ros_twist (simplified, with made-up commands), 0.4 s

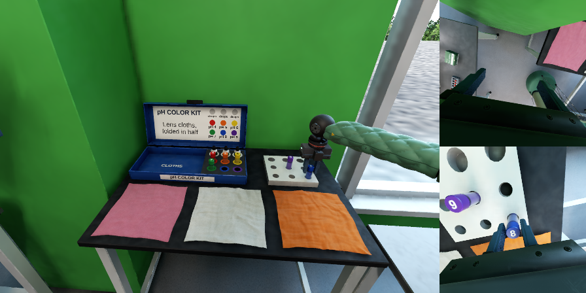R 892 -324 866, 0 0 -100, 0 -100 0, 32. L 581 679 1159, 0 0 -100, 0 -100 0, 110. Base. Camera 152 10 1392, 86 6 -50, 8 -100 0

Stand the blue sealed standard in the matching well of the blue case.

right_twist: {linear: {x: 0.000, y: -0.001, z: -0.001}, angular: {x: 0.00, y: 0.01, z: 0.00}}
right_gripper: {position: 0.027}
left_twist: {linear: {x: 0.000, y: 0.000, z: 0.000}, angular: {x: 0.00, y: 0.00, z: 0.00}}
left_gripper: {position: 0.110}
cmd_vel: {linear: {x: 0.000, y: 0.000}, angular: {z: 0.000}}
